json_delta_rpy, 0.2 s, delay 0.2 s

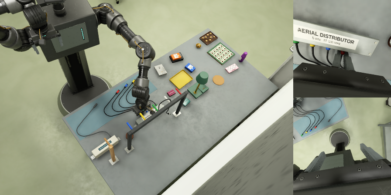R 291 -133 522, 0 0 -100, 0 -100 0, 110. L 637 235 23, 1 0 -100, 18 -98 0, 10. Camera 1181 -140 1477, -39 28 -88, 48 87 7

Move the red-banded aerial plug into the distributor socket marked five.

{"right": {"position": {"x": -0.7, "y": 0.2, "z": 0.0}}, "left": {"position": {"x": -8.0, "y": -8.1, "z": -0.3}, "grip": 0.00}}
